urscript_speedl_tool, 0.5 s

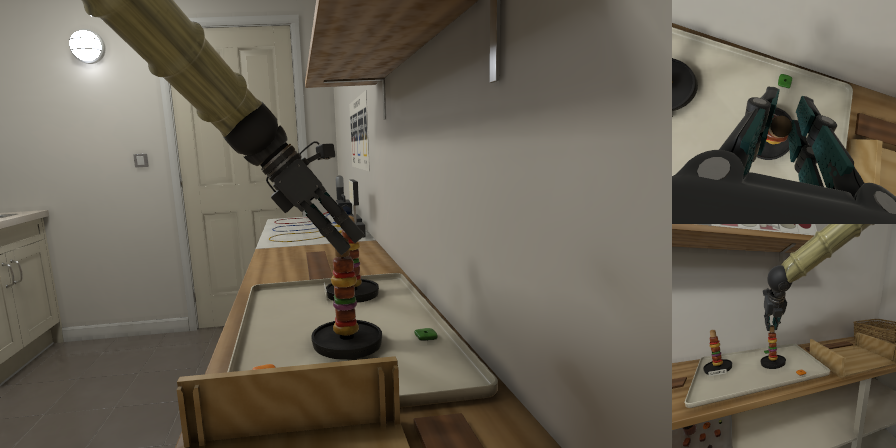R 7 144 705, 61 79 7, 11 0 -99, 23. Camera 343, -1 17 98, 100 5 0

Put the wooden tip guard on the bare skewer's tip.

speedl(in_tool([-0.004, 0.000, 0.004, 0.00, 0.00, 0.00]), a=5)
rq_move(167)
